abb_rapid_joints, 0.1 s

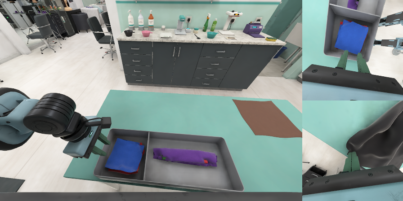R joints 89 112 -101 88 -78 57 -74, 183 -720 834, 0 0 -100, 72 -69 0, 0. L joints 107 58 -87 141 88 -77 -14, 326 168 953, 0 -25 -97, -99 11 -3, 28. Torso joints 435. Base. Head 0 46. Camera 178 1 1348, 70 0 -72, 0 -100 0
T_ROB_R: MoveAbsJ [89.0,111.5,-101.1,88.0,-78.2,56.8,-74.1], vmax, fine, tool0;
T_ROB_R: g_MoveTo 0.0;
T_ROB_L: MoveAbsJ [107.3,58.1,-86.9,140.6,88.2,-77.0,-14.3], vmax, fine, tool0;
T_ROB_L: g_MoveTo 28.1;
Set_torso [435.4];
Set_base [0.0,0.0,0.0];
Set_head [0.0,45.9];

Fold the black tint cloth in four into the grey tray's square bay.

T_ROB_R: MoveAbsJ [88.9,111.6,-100.8,88.1,-78.2,57.0,-74.0], vmax, fine, tool0;
T_ROB_R: g_MoveTo 4.7;
